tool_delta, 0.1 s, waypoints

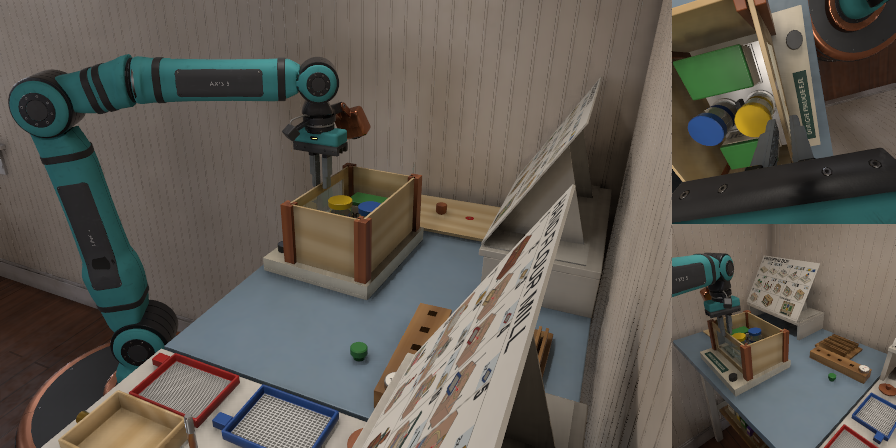R -42 444 1137, 0 100 0, -87 0 50, 16. Base. Camera 616, -1 44 90, 100 2 0

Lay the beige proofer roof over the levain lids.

R455468459500500513504
